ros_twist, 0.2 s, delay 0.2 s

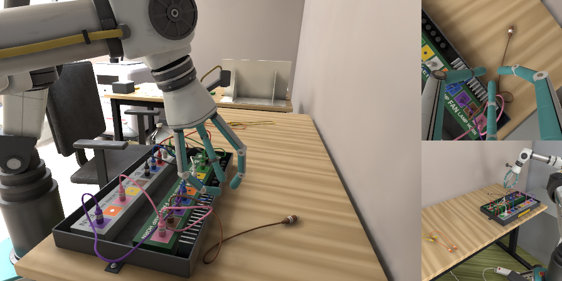R 397 -544 109, 40 -1 -92, -30 -95 -12, 23, tips 0 -18 200, 15 9 200, -15 9 199. Base. Camera 187 -887 346, 44 82 -36, 89 -46 2

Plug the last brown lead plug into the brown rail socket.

twist: {linear: {x: 0.090, y: -0.029, z: -0.026}, angular: {x: 0.71, y: -0.42, z: -1.14}}
gripper: {position: 0.023}
thumb: {thumb_x: 0.000, thumb_y: 0.000, thumb_z: 0.000}
index: {index_x: 0.000, index_y: 0.000, index_z: 0.000}
middle: {middle_x: 0.000, middle_y: 0.000, middle_z: 0.000}
cmd_vel: {linear: {x: 0.000, y: 0.000}, angular: {z: 0.00}}
